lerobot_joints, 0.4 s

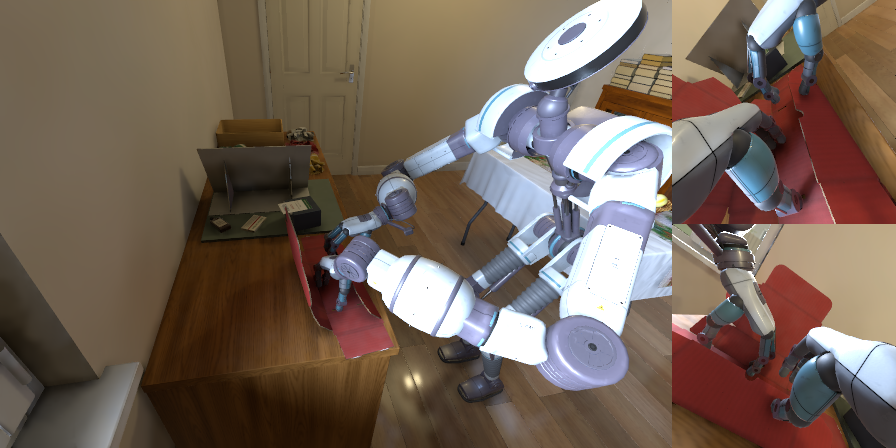R joints 68 36 -60 123 -5 -77 65, 707 -31 65, 45 4 -89, 89 7 45, 39, tips 22 29 153, 29 88 155, 5 88 154. L joints 85 41 -62 95 79 -60 -34, 761 86 23, 12 2 -99, -25 97 -1, 86, tips 21 -5 153, 30 -111 154, 6 -111 154. Torso joints 401. Base. Camera 926 737 726, -21 -80 -56, -97 23 4
{"right_j1.pos": 67.5, "right_j2.pos": 35.8, "right_j3.pos": -60.2, "right_j4.pos": 123.4, "right_j5.pos": -5.5, "right_j6.pos": -76.9, "right_j7.pos": 64.9, "right_grip.pos": 33, "right_thumb_x.pos": 21.5, "right_thumb_y.pos": 28.8, "right_thumb_z.pos": 152.6, "right_index_x.pos": 29.4, "right_index_y.pos": 88.2, "right_index_z.pos": 154.7, "right_middle_x.pos": 5.3, "right_middle_y.pos": 87.7, "right_middle_z.pos": 154.3, "left_j1.pos": 85.3, "left_j2.pos": 40.6, "left_j3.pos": -62.4, "left_j4.pos": 95.0, "left_j5.pos": 78.9, "left_j6.pos": -59.7, "left_j7.pos": -33.9, "left_grip.pos": 72, "left_thumb_x.pos": 20.9, "left_thumb_y.pos": -5.0, "left_thumb_z.pos": 153.1, "left_index_x.pos": 30.1, "left_index_y.pos": -111.2, "left_index_z.pos": 154.4, "left_middle_x.pos": 6.0, "left_middle_y.pos": -111.1, "left_middle_z.pos": 154.4, "t1.pos": 400.6, "forward.pos": 0.0, "left.pos": 0.0, "turn_left.pos": 0.0}

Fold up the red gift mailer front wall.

{"right_j1.pos": 67.8, "right_j2.pos": 35.7, "right_j3.pos": -59.4, "right_j4.pos": 125.6, "right_j5.pos": -1.9, "right_j6.pos": -81.0, "right_j7.pos": 63.9, "right_grip.pos": 25, "right_thumb_x.pos": 22.0, "right_thumb_y.pos": 33.3, "right_thumb_z.pos": 152.6, "right_index_x.pos": 29.4, "right_index_y.pos": 83.2, "right_index_z.pos": 154.7, "right_middle_x.pos": 5.3, "right_middle_y.pos": 83.2, "right_middle_z.pos": 154.3, "left_j1.pos": 84.2, "left_j2.pos": 40.4, "left_j3.pos": -62.5, "left_j4.pos": 93.9, "left_j5.pos": 79.3, "left_j6.pos": -58.5, "left_j7.pos": -35.5, "left_grip.pos": 70, "left_thumb_x.pos": 22.8, "left_thumb_y.pos": -7.9, "left_thumb_z.pos": 153.6, "left_index_x.pos": 32.5, "left_index_y.pos": -111.0, "left_index_z.pos": 154.6, "left_middle_x.pos": 5.2, "left_middle_y.pos": -113.7, "left_middle_z.pos": 154.6, "t1.pos": 400.2, "forward.pos": 0.0, "left.pos": 0.0, "turn_left.pos": 0.0}
